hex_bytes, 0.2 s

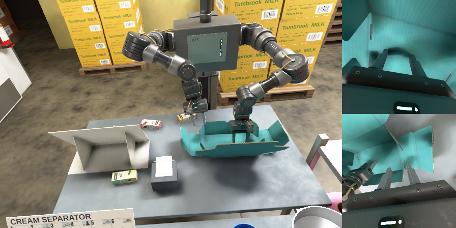R 75 730 810, 17 98 -9, -98 18 8, 39. L 291 889 805, 0 98 -19, -100 0 2, 59. Base. Camera 1685, -6 63 77, 100 9 0

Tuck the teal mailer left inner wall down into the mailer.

80280285D7B5822AEB73C80080080080080080075E800800800
